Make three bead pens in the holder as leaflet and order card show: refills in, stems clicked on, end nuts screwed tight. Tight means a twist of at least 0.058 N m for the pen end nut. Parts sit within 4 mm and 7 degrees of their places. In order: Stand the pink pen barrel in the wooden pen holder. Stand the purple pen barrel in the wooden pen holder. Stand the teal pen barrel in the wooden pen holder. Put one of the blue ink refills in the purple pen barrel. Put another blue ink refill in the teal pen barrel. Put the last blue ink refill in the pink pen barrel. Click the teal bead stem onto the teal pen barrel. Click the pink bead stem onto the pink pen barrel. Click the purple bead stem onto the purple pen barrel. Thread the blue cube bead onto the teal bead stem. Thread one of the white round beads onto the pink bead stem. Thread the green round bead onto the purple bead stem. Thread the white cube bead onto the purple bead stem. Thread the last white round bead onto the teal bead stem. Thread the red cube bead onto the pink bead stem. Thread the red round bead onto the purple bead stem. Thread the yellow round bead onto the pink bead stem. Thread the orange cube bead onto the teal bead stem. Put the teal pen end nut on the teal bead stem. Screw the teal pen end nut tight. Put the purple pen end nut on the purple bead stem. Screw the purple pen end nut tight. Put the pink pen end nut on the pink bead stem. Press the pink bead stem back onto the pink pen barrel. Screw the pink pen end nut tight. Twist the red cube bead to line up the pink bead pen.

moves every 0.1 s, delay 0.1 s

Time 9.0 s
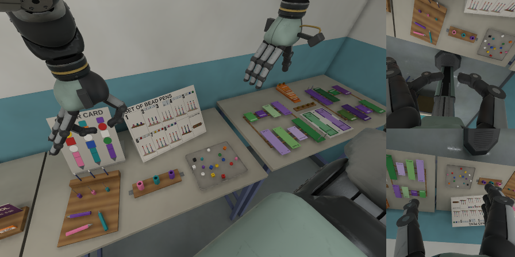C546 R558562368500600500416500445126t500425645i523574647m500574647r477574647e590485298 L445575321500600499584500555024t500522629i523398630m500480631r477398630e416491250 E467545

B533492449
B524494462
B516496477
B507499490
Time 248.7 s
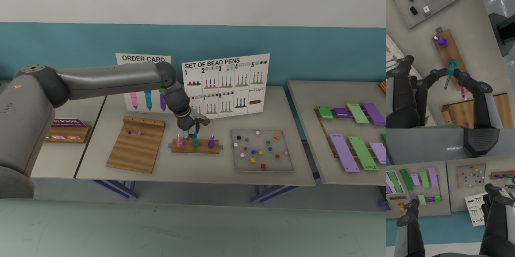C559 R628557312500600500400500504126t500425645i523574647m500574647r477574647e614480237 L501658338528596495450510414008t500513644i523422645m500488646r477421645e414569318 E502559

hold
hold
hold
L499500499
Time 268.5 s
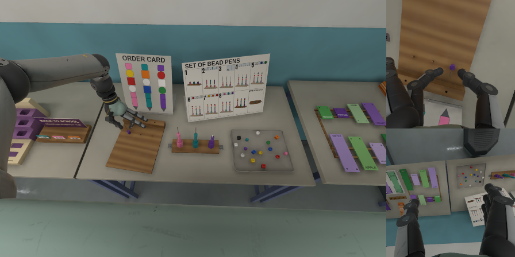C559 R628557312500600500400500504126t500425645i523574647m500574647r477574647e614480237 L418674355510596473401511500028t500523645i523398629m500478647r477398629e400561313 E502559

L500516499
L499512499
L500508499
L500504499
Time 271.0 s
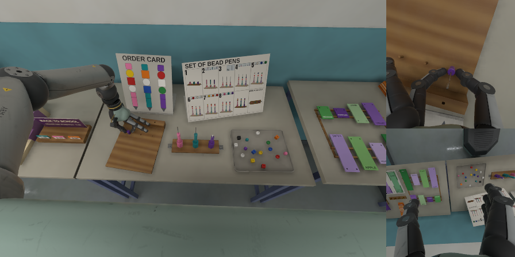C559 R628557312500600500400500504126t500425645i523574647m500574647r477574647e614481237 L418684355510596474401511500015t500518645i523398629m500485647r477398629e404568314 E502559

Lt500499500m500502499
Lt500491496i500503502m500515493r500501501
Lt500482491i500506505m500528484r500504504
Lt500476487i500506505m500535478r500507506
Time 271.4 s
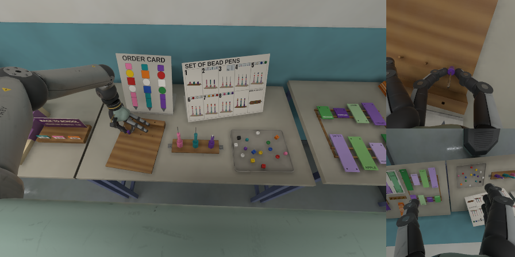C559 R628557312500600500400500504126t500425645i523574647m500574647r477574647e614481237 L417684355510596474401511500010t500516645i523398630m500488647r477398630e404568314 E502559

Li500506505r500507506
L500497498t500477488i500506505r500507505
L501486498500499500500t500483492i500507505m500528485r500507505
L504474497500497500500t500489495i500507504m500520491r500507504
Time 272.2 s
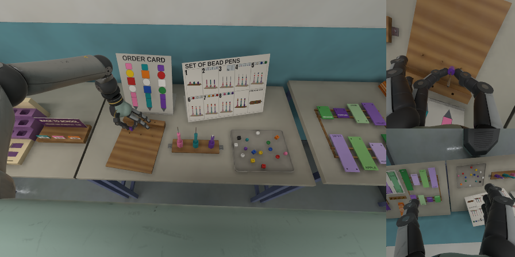C559 R628557312500600500400500504126t500425645i523574647m500574647r477574647e614481237 L424673354513596476401510489009t500515644i523413641m500489646r477413641e397561311 E502559

L558474499499481499500t500484493m500524487r500501501e509495508
L557475501499482499500t500482492i500503501m500527485r500502501
L556474501499483500500t500480490m500530482r500502501
L555475500499484500500t500478489i500501500m500533480r500499499
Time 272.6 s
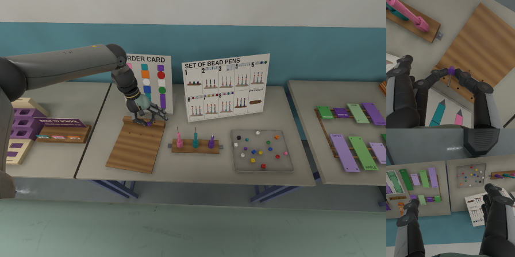C559 R628557312500600500400500504126t500425645i523574647m500574647r477574647e614480237 L451660354520596480410510458008t500515644i523421645m500489646r477418644e399559313 E502559

L556475499499484499500t500477488m500534479r500500499
L556476498499485500500r500501500e525497510
L557476496500485500500r500503501e528489513
L556477493500485500500e529486513
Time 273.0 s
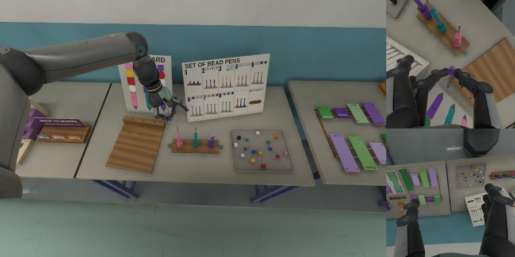C559 R628557312500600500400500504126t500425645i523574647m500574647r477574647e614480237 L476649355524596484422509438007t500515644i523422645m500490646r477420644e409558318 E502559

L556479487501486500500e528492510
L554483481501487500500e529499509
L550493474501487500500
L545503471502488500500
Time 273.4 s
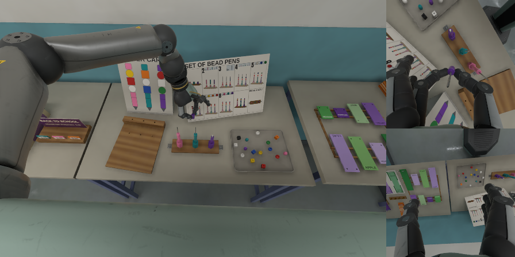C559 R628557312500600500400500504126t500425645i523574647m500574647r477574647e614480237 L498641351526596490435509425007t500514644i523422645m500490646r477421645e420554322 E502559

L533516474502490499500
L519525480501494499500
L507526489501497499500
L502521496t500482492i500501501m500527485r500502501
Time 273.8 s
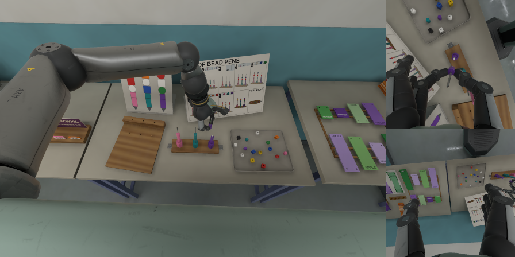C559 R628557312500600500400500504126t500425645i523574647m500574647r477574647e613480237 L516647340527596496449511415007t500514644i523422645m500490646r477421645e428561323 E502559

L499511499t500488495i500503501m500519491r500504502
L499504498t500490496i500502501m500516493r500502501
hold
Li500499499
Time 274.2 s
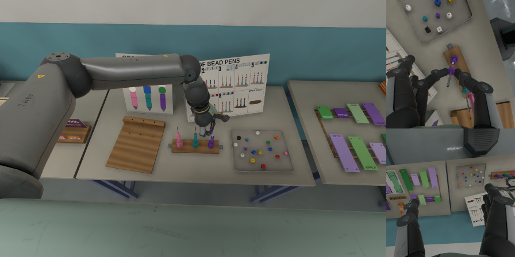C559 R628557312500600500400500504126t500425645i523574647m500574647r477574647e614480237 L517653339527596497450512414008t500515644i523424646m500489646r477424646e429565322 E502559

hold
hold
L498499500
L497499500i500499500r500499499
hold
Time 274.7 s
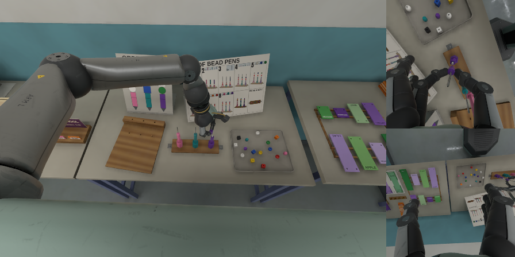C559 R628557312500600500400500504126t500425645i523574647m500574647r477574647e614480237 L517653339527596497450512414008t500515644i523423645m500489646r477424646e429565322 E502559

hold
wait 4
L500500499
L502502498499500500500
L503503497
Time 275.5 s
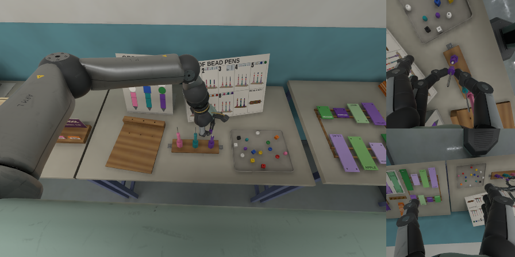C559 R628557312500600500400500504126t500425645i523574647m500574647r477574647e614480237 L517653339527596497450512414008t500515644i523422645m500489646r477423645e429565322 E502559

L503503497499500500500
L502503498499500499500
L502503498498500499500
L502503498
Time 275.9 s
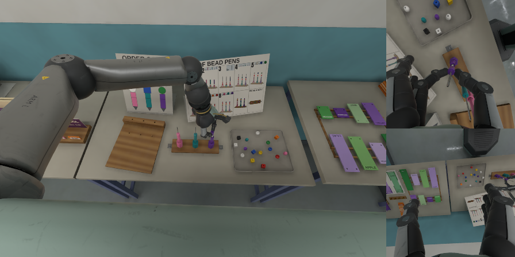C559 R628557312500600500400500504126t500425645i523574647m500574647r477574647e614480237 L518654339527596495450510414008t500515644i523422645m500489646r477423645e430567322 E502559

L501504498
L499504499
L499504499
L499504499
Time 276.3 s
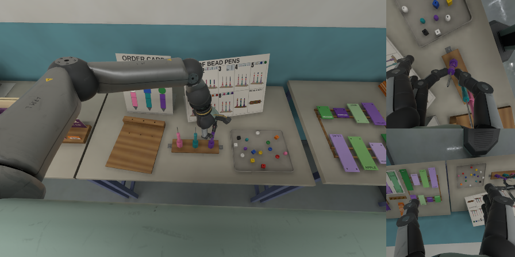C559 R628557312500600500400500504126t500425645i523574647m500574647r477574647e614480237 L519656338528596494450509414008t500515644i523422645m500489646r477423645e431568322 E502559

L499504499
L500504499
L500504499
L499499499m500517492
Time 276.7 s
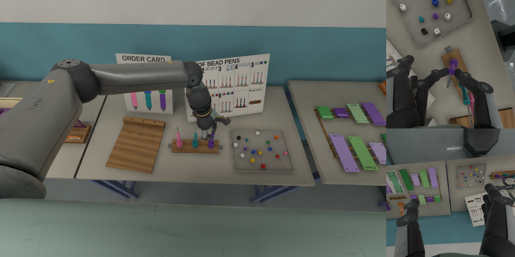C559 R628557312500600500400500504126t500425645i523574647m500574647r477574647e614480237 L520659338528596494450509414008t500515644i523422645m500489646r477423645e432569322 E502559

Lt500486494m500522489r500499500
hold
hold
hold
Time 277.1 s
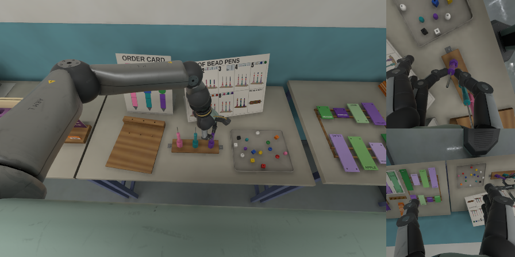C559 R628557312500600500400500504126t500425645i523574647m500574647r477574647e614481237 L520658338528596494450509414008t500515644i523422645m500489646r477422645e432569322 E502559

hold
L499500498m500521490r500501500
L499502498t500490496m500517493
L499505499
L499508499t500487495m500520490
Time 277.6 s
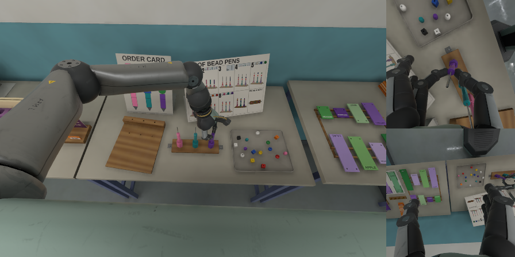C559 R628557312500600500400500504126t500425645i523574647m500574647r477574647e614480237 L520659338528596494450509414008t500515644i523422645m500489646r477423645e432569322 E502559

L498509499t500485494m500524488
Lt500483492m500527485
L500502498t500484492m500523487
L502496495t500484492m500523485
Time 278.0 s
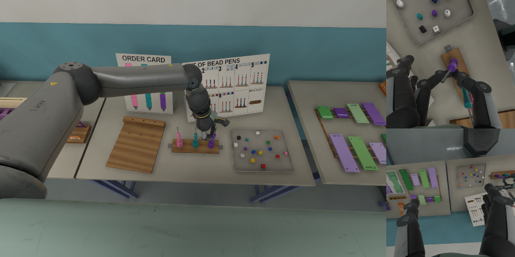C559 R628557312500600500400500504126t500425645i523574647m500574647r477574647e614480237 L519661339528596494450509414000t500509642i523422645m500499642r477423645e432570321 E502559

L503491493501500499500t500482491m500525483
L503492493t500505503i500475484m500494504r500475484
Lt500501503m500497504
Lt500502501m500498501
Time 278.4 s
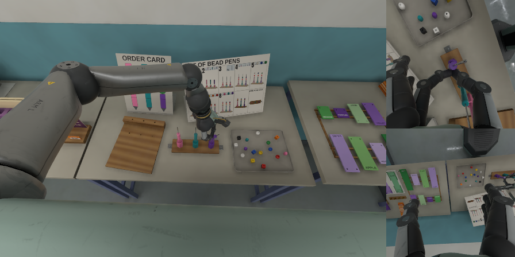C559 R628557312500600500400500504126t500425645i523574647m500574647r477574647e614481237 L519659337528596495450510414000t500511644i523409638m500496644r477410638e431570321 E502559

Lt500490496i500497498m500514493r500497498
L502500497t500481490i500506505m500528483r500503503
L499499499500500500500t500478488i500506505m500532479r500506504
Li500506505r500506505
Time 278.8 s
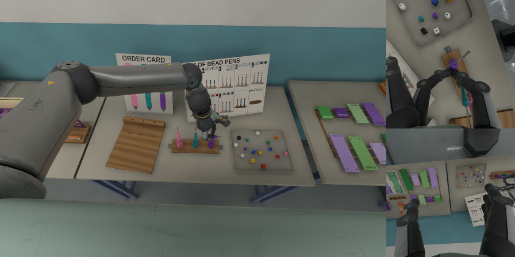C559 R628557312500600500400500504126t500425645i523574647m500574647r477574647e614481237 L519659337528596495450510414000t500509643i523403634m500497644r477402633e431570321 E502559

Li500507505r500507505
Lt500484492m500525485r500507504
L499499499t500488494i500503502m500520489r500507504
Lt500492497i500502501m500514493r500505503
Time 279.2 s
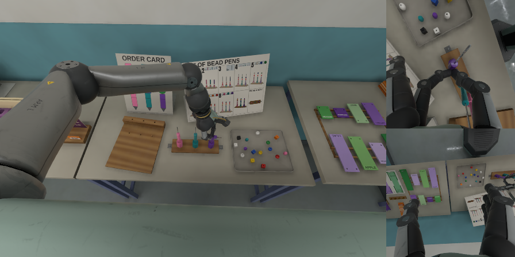C559 R628557312500600500400500504126t500425645i523574647m500574647r477574647e614481237 L519659338528596495450510414000t500508643i523410639m500497645r477411639e431570322 E502559

Lt500497498i500501500m500508496r500502502
Lt500499499i500499499m500504498r500497499
Lt500499499i500497498r500495497
Lt500501499i500496497m500500499r500495496
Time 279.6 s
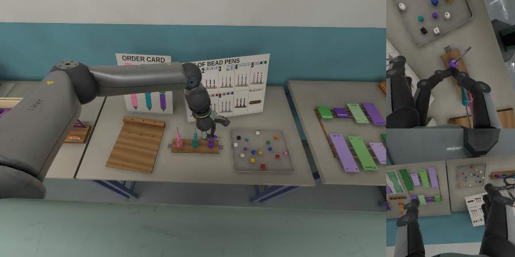C559 R628557312500600500400500504126t500425645i523574647m500574647r477574647e614480237 L519659338528596495450510414000t500510644i523411639m500497645r477412640e431570322 E502559

Lt500508500i500493495m500490501r500492494
Lt500515501i500490492m500480502r500490493
Lt500516501i500491493m500479502r500490493
Lt500511501i500494495m500486501
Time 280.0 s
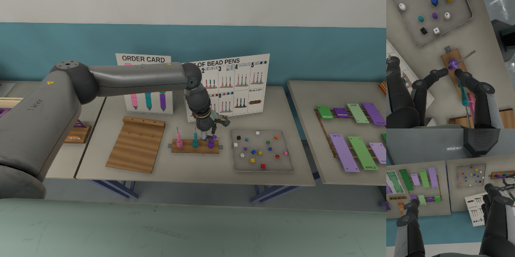C559 R628557312500600500400500504126t500425645i523574647m500574647r477574647e614480237 L519659338528596495450510414018t500520644i523402633m500484646r477401632e431570322 E502559

hold
Lm500498500
hold
Lt500499500m500501500
Lt500499500
hold
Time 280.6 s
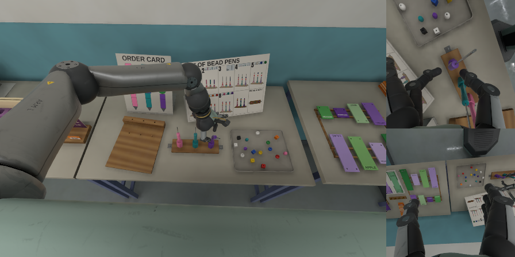C559 R628557312500600500400500504126t500425645i523574647m500574647r477574647e614480237 L519659338528596495450510414035t500527645i523397629m500475647r477398630e431570322 E502559

hold
hold
hold
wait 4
L503499495
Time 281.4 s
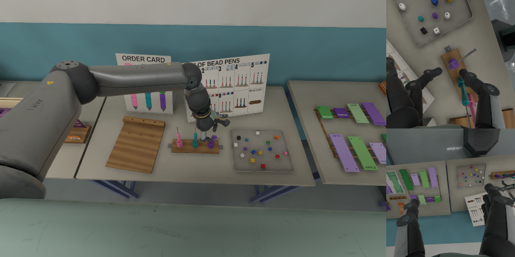C559 R628557312500600500400500504126t500425645i523574647m500574647r477574647e614480237 L519659338528596495450510414034t500527645i523397629m500475647r477398630e431570322 E502559

L507498490
L507498490
L505498492
L503498494
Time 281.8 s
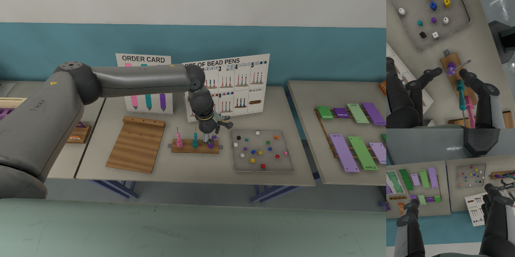C559 R628557312500600500400500504126t500425645i523574647m500574647r477574647e614480237 L522659335528596495450510414034t500527645i523397629m500475647r477398630e432570322 E502559

L501498496
L500498497
hold
hold
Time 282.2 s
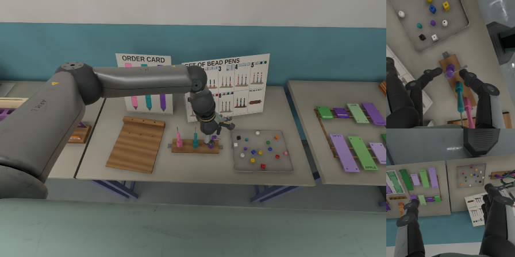C559 R628557312500600500400500504126t500425645i523574647m500574647r477574647e614480237 L523658333528596495450510414034t500527645i523397629m500475647r477398630e433570322 E502559

hold
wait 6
L497500502
L495501504
hold
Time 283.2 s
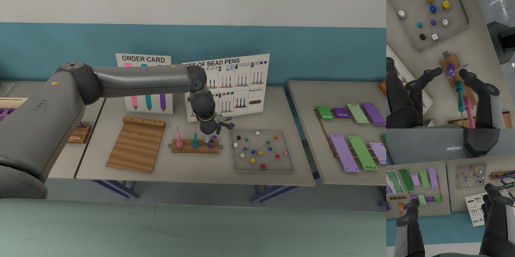C559 R628557312500600500400500504126t500425645i523574647m500574647r477574647e614480237 L522658334528596495450510414034t500527645i523397629m500475647r477398630e433570322 E502559

hold
hold
hold
L499499499
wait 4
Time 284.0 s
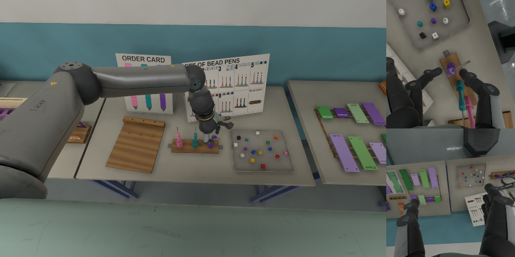C559 R628557312500600500400500504126t500425645i523574647m500574647r477574647e614480237 L522658335528596495450510414034t500527645i523397629m500475647r477398630e432570322 E502559

Lt500497500m500503500
Lt500493500m500507500
Lt500490500m500510500
Lt500489500m500511500
Lt500498500i500501501m500504499
Lt500497499i500505504m500505498r500502502
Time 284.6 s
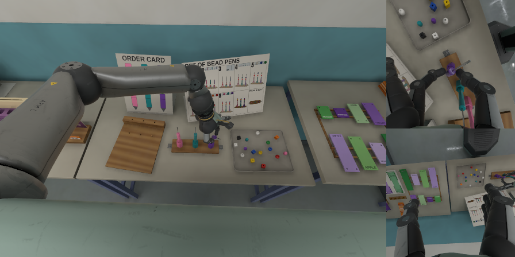C559 R628557312500600500400500504126t500425645i523574647m500574647r477574647e614480237 L522658335528596495450510414016t500518645i523397629m500484647r477398630e432570322 E502559

Lt500496499i500506505m500505498r500504503
Lt500496499i500506505r500504504
Li500506504
Li500506504r500505503
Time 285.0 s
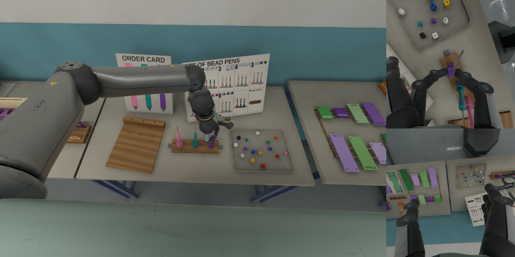C559 R628557312500600500400500504126t500425645i523574647m500574647r477574647e614480237 L522658335528596495450510414012t500516645i523403634m500487646r477402633e432570322 E502559

Lr500504503
Lr500504503
Li500501501r500503502
hold
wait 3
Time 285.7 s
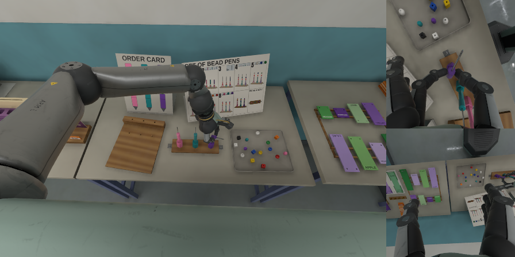C559 R628557312500600500400500504126t500425645i523574647m500574647r477574647e614480237 L522658335528596495450510414011t500516645i523409638m500487646r477409638e432570322 E502559

L499499498
hold
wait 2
L498499501
L497499502
